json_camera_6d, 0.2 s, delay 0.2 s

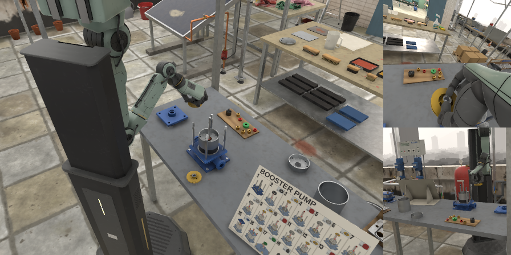R 19 -122 1387, 2 57 82, 99 10 -9, 6, tips 23 38 128, 25 72 131, 8 54 75, -13 52 67. Base. Camera 1049, 0 -76 -65
{"arm": {"position": [0.019, -0.122, 1.387], "rotation": [0.132, -0.817, 0.561, 0.991, 0.097, -0.092], "gripper": 0.006, "thumb": [0.023, 0.038, 0.128], "index": [0.025, 0.072, 0.131], "middle": [0.008, 0.054, 0.075], "ring": [-0.013, 0.052, 0.067]}, "base": [0.000, 0.000, 0.000]}

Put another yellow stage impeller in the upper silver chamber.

{"arm": {"position": [0.067, -0.115, 1.348], "rotation": [-0.059, -0.824, 0.564, 0.998, -0.039, 0.049], "gripper": 0.000, "thumb": [0.025, 0.052, 0.122], "index": [0.027, 0.058, 0.123], "middle": [0.008, 0.054, 0.075], "ring": [-0.013, 0.052, 0.067]}, "base": [0.000, 0.000, 0.000]}
